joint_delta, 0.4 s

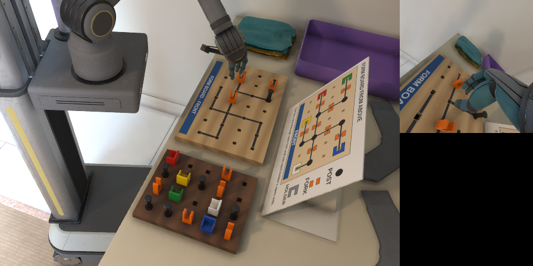R joints -49 50 -54 118 104 63 -127, 460 112 862, 1 1 -100, 53 85 1, 27, tips 13 20 105, 18 59 105, 4 59 105. Torso joints 578. Base. Camera 304 -762 1573, 4 65 -76, 100 0 6

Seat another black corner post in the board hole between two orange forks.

R581475440644501564381501t500500500i500500500m500501500 B500500500
